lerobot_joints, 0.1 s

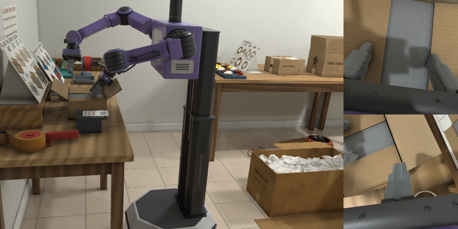R joints 121 57 38 91 137 59 -97, 550 -255 192, 12 63 -76, 98 -19 -1, 0. L joints 76 1 78 100 2 110 67, 434 -102 109, 60 1 -80, -2 -100 -2, 94. Torso joints 795. Base. Camera 486 1671 589, -25 -92 -31, -97 24 6
{"right_j1.pos": 121.2, "right_j2.pos": 56.7, "right_j3.pos": 37.7, "right_j4.pos": 90.6, "right_j5.pos": 136.7, "right_j6.pos": 59.2, "right_j7.pos": -97.2, "right_grip.pos": 0, "left_j1.pos": 75.9, "left_j2.pos": 1.3, "left_j3.pos": 78.4, "left_j4.pos": 100.5, "left_j5.pos": 2.3, "left_j6.pos": 110.2, "left_j7.pos": 67.5, "left_grip.pos": 100, "t1.pos": 794.8, "forward.pos": 0.0, "left.pos": 0.0, "turn_left.pos": 0.0}

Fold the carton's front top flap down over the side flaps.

{"right_j1.pos": 113.7, "right_j2.pos": 41.0, "right_j3.pos": 41.4, "right_j4.pos": 71.1, "right_j5.pos": 136.6, "right_j6.pos": 67.8, "right_j7.pos": -100.8, "right_grip.pos": 0, "left_j1.pos": 74.5, "left_j2.pos": 2.0, "left_j3.pos": 78.9, "left_j4.pos": 100.3, "left_j5.pos": 2.4, "left_j6.pos": 108.6, "left_j7.pos": 68.1, "left_grip.pos": 100, "t1.pos": 794.2, "forward.pos": 0.0, "left.pos": 0.0, "turn_left.pos": 0.0}
